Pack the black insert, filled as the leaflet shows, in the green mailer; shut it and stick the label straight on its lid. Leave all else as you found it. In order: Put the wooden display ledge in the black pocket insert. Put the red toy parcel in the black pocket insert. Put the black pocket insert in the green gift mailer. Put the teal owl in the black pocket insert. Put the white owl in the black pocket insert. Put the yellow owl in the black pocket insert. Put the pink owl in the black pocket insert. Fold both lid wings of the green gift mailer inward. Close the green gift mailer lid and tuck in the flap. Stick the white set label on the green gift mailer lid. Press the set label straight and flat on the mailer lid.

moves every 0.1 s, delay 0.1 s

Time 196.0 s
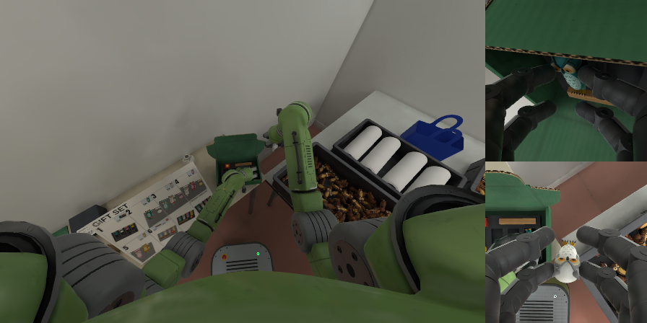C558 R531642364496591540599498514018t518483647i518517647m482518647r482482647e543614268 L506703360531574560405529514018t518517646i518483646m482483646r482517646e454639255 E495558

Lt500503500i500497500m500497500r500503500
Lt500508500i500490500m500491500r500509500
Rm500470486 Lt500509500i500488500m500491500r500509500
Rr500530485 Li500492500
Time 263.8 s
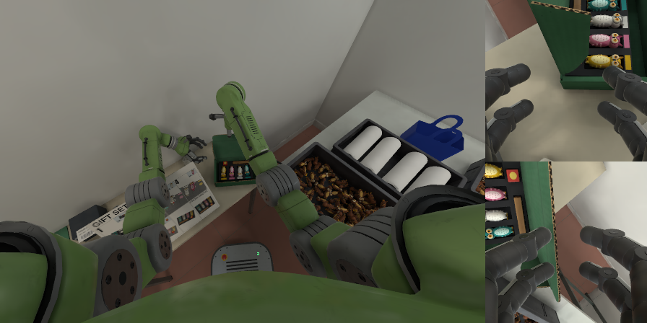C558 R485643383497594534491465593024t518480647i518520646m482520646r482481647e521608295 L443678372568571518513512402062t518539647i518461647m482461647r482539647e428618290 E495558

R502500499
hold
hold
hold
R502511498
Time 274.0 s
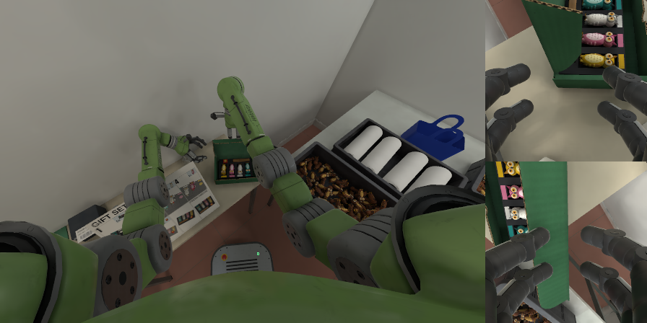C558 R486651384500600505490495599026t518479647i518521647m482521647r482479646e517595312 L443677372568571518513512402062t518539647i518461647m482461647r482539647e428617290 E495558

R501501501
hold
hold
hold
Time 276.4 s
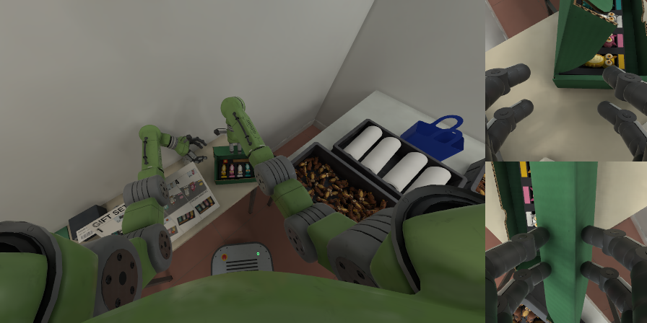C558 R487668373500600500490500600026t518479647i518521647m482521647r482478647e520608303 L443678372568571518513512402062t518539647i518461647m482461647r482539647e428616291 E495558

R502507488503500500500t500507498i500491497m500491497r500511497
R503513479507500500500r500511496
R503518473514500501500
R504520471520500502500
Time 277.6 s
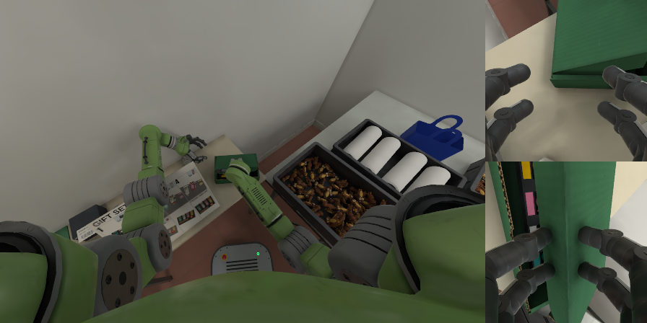C558 R489688354494582557492443582021t518481646i518518645m482518646r482481646e540637257 L443678373568571518513512402062t518539647i518461647m482461647r482539647e427616291 E495558

R501517494506500500500
R501517495505500501500
R501517496
R501515497t500505498
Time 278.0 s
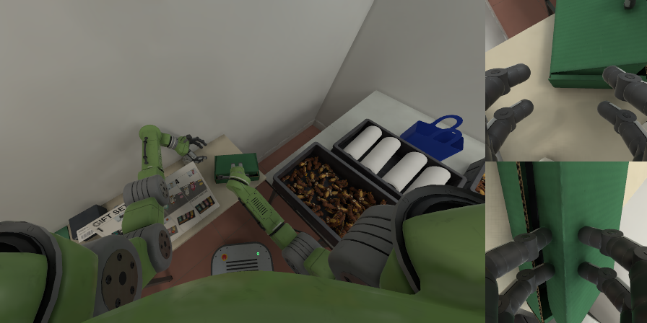C558 R489695352494578562493437578021t518481646i518518646m482518646r482481646e542639254 L443677373568571518513512402062t518539647i518461647m482461647r482539647e428616292 E495558

R501510499m500494498
hold
R500501499500500500500i500494498m500493498
Ri500494499r500506499
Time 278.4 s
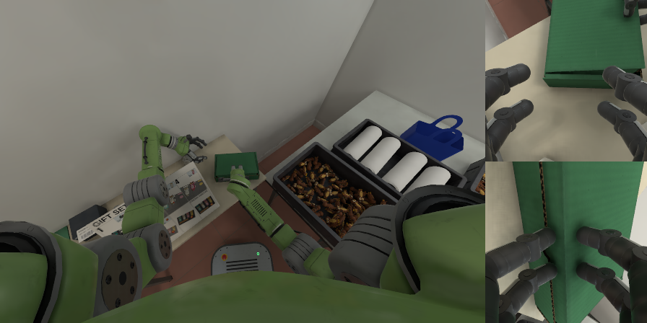C558 R489698351494578563493437577016t518484645i518516645m482516645r482484645e542639253 L443678373568571518513512402062t518539647i518461647m482461647r482539647e428616291 E495558

hold
R501500499498500500500i500496499r500505498
R502498497486500499500t500498501i500500499m500499500r500501499
R502497494473500498500t500492501i500507500m500507501r500494500
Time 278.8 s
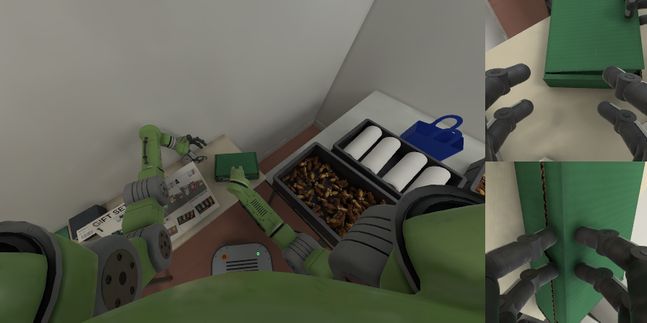C558 R489698351495582557493443582012t518485645i518514645m482514645r482487645e541639255 L443677373568571518513512402062t518539647i518461647m482461647r482539647e427616292 E495558

R500499493471500498500t500488502i500513502m500513502r500487502
R500504494475499498500r500488502
R500509496482500498500m500508501
R501509498488500499500m500505501
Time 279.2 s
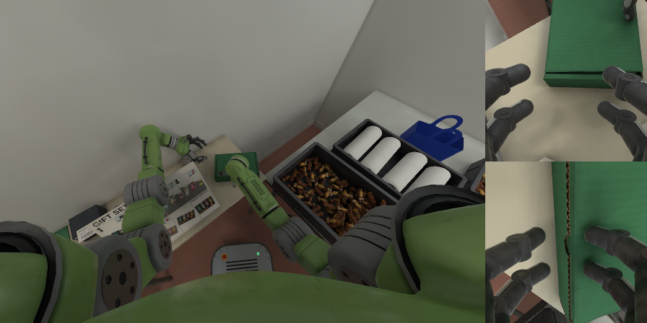C558 R489699348497597526491474596036t518474647i518526646m482525646r482474647e534634267 L443678373568571518513512402062t518539647i518461647m482461647r482539647e428616291 E495558

R501507497i500502500m500504501
R501500499m500501500
R501490499m500501500
R501479500
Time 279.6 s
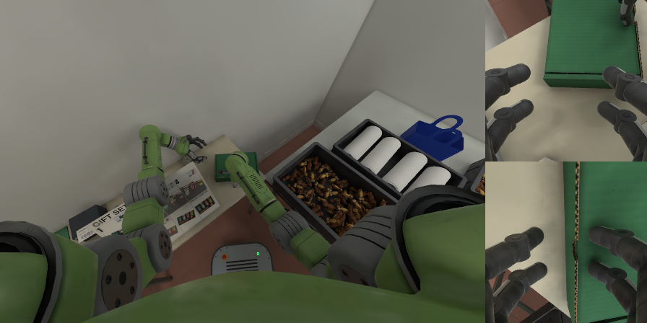C558 R489700347498598521491479597038t518473647i518527646m482528647r482473647e533633269 L443678373568571518513512402062t518539647i518461647m482461647r482539647e428616291 E495558

R501473499m500499500
R501474499
R500483499
R500493499
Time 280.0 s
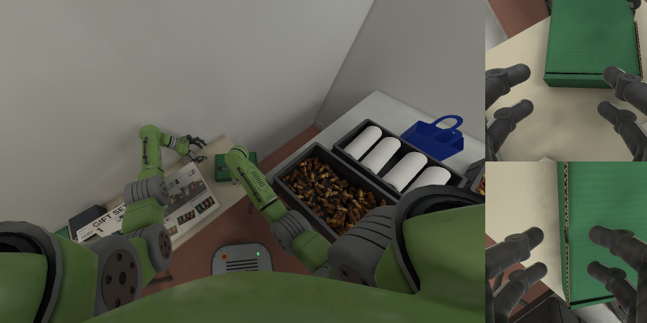C558 R489690347498598521491479597038t518473647i518527646m482527647r482473647e533631269 L443678373568571518513512402062t518539647i518461647m482461647r482539647e428616291 E495558

hold
hold
R502499502499504502500t500503500i500498500m500497500r500503500 L487501486500498502500t500497500i500503500m500503500r500497500
R503499505498509503500t500509500i500492500m500492500r500509500 L472503472500497504500t500492500i500508500m500508500r500492500
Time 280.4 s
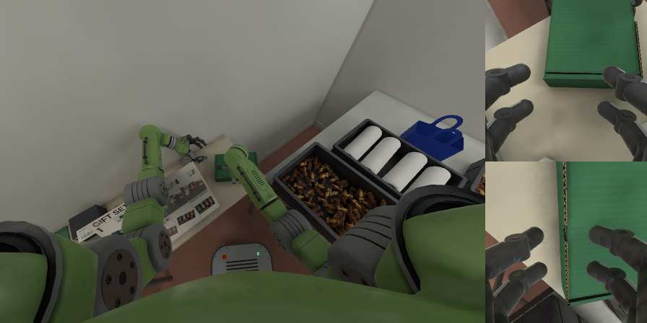C558 R489690347497598521493479598037t518474647i518527646m482527647r482474647e533630269 L441678371567572518513512402061t518539647i518461647m482461647r482538647e427617289 E495558

R503497506497512505500t500511500i500488500m500488500r500511500 L460505462499496505500t500488500i500512500m500512500r500488500
R502497507497513506500t500505500m500495500r500505500 L454505460499496505500t500488500i500512500m500512500r500488500
R502497508497514506500t500504500i500495500m500495500r500505500 L451505459500495505500t500489500i500512500m500512500r500488500
R502497509496515505500t500503499i500497499m500496499r500505499 L450504461500495506500t500490497i500514496m500514496r500486496
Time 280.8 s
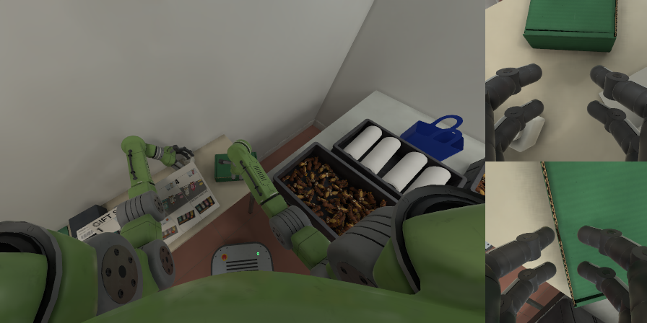C558 R490689351493598517512484598017t518483647i518516647m482518647r482482647e532629273 L423680356561576522519513403035t518525647i518474647m482474647r482526647e425621276 E495558

R503497509496515505500t500511496i500487495m500484494r500516494 L449503462500496506500t500498500i500501500m500501500r500498500
R503497509497514506500t500503499i500496499m500496499r500504499 L448502463500496506500t500496499i500505499m500505499r500495499
R503497508497515506500t500498501i500501501m500502501r500497501 L447501463500495506500t500486495i500519493m500519493r500481493
R504497508496515505500 L447500464501495507500t500500501i500500501m500500501r500501501
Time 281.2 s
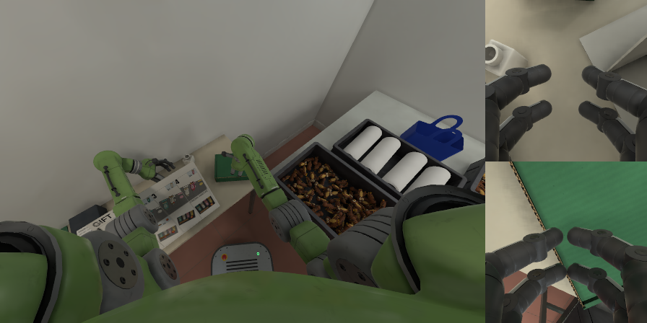C558 R491688355489599513534491594007t518488645i518511645m482511645r482490645e532627277 L401682340553581527525516404017t518516645i518484644m482484644r482516645e421622267 E495558

R504497507496514505500 L447499463501495507500
R503497508497514505500 L447498464501495507500t500509503
R503497508497515505500 L447497464501495508500
R503497508496515505500 L447496463502495508500
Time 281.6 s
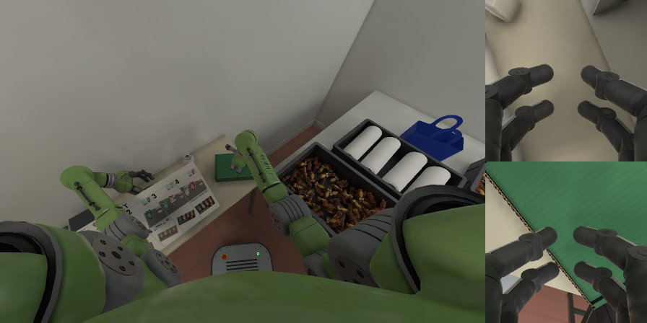C558 R492688358485598511554499584013t518485646i518514646m482515646r482485646e532625281 L379681326543585532530520407025t518521646i518480646m482480646r482520647e416621262 E495558

R503497508496515505500 L448496462503495508500
R503497508496516505500 L449497461503494508500
R504497509496516505500 L450498460503494509500
R503497509496517506500 L451498459503493510500
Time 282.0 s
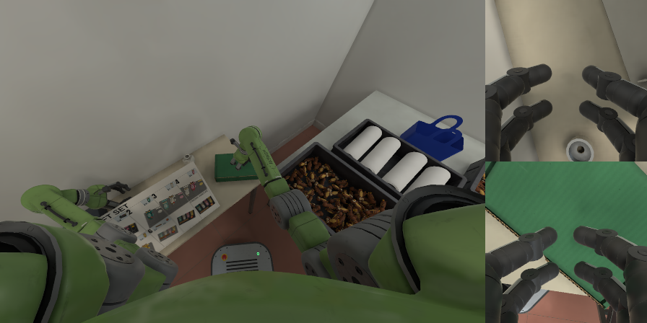C558 R492687362480598508571509570013t518485646i518514646m482515646r482485646e533623285 L357681310531587539535528411026t518521646i518479647m482479647r482521647e409621255 E495558

R504497510496517506500 L453499457504493511500
R504497510495518506500 L456501454505492511500
R504496511495519506500 L459505451506491512500
R504496511494521507500 L462508449507490514500
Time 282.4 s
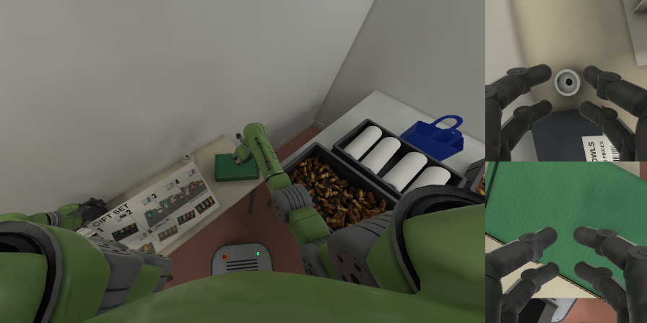C558 R493686367474596508585520548013t518485646i518514646m482515646r482485646e534621289 L338682291513587548540540417026t518521646i518479647m482479647r482521647e406623247 E495558

R504496512494523508500 L469513446509488516500
R505496513493524508500 L476519445511487518500
R505495515492526509500 L486525445514484520500
R505495517491528510500 L494528449516482523500
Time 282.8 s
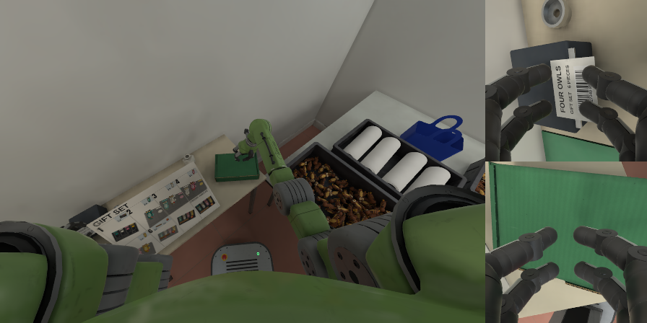C558 R494684373465593508593534513013t518485646i518514646m482515646r482485646e535618293 L326689270483578560541561433026t518521646i518479647m482479647r482521647e414631237 E495558

R505495517491528511500 L502526460518480524500
R505496515492526510500e506503507 L505520473517481523500e530517497
R504497509495516506500e504505502 L505511486511487515500
R502498503499506503500e501502500 L502503494504493507500
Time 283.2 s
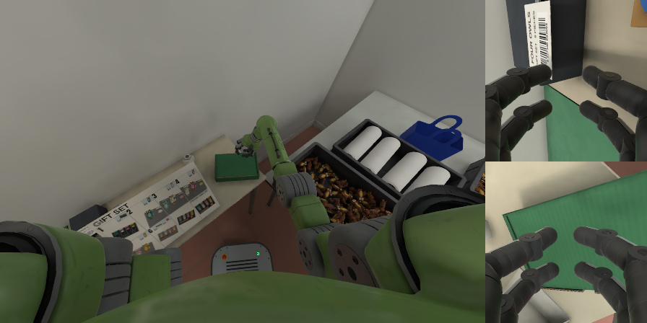C558 R495683379457589511587545477013t518485646i518514646m482515646r482485646e537619297 L326698258449554567534584457026t518521646i518479647m482479647r482521647e428639235 E495558

R500499499
hold
L499500500
L493499505500502500500
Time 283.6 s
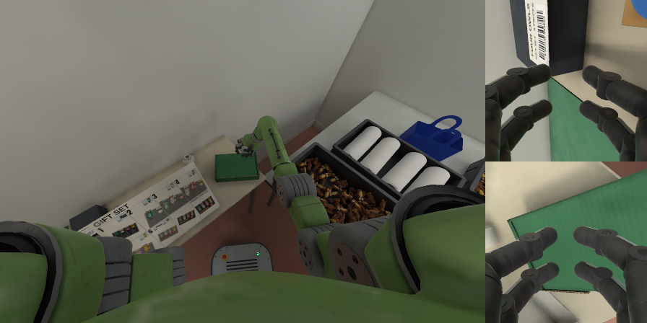C558 R495683379456589512586546477013t518485646i518514646m482515646r482485646e537619296 L326698257447553566533585459026t518521646i518479647m482479647r482521647e429639235 E495558

L486499510500505500500
L483498513
L485499513500503500500
L488500513
